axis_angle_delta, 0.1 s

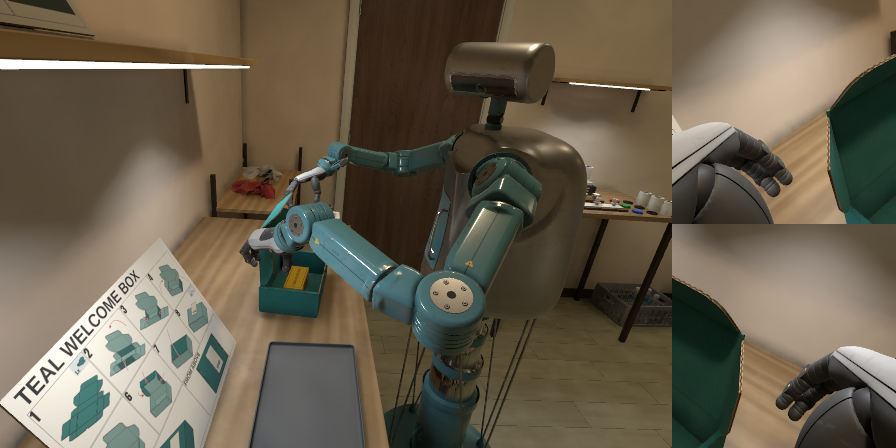R 541 -152 195, -3 43 -90, 95 29 11, 58, tips 15 10 124, 21 83 125, 4 83 125. L 503 249 196, 5 -43 -90, -99 10 -11, 57, tips 15 -11 125, 21 -83 125, 4 -83 125. Base. Camera 246 977 611, 15 -92 -38, -98 -19 7

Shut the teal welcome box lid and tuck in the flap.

right position: 1.0 -0.2 -0.2; rotation: -0.08 -0.14 0.99 9.1; gripper: 5.7; thumb: 0.0 0.0 0.0; index: 0.1 0.1 -0.1; middle: 0.0 0.0 0.0
left position: 1.0 0.4 -0.3; rotation: 0.15 -0.08 -0.99 9.4; gripper: 5.6; thumb: 0.0 0.1 0.0; index: 0.0 0.0 0.0; middle: 0.0 0.0 0.0
base: 0.0 0.0 0.0
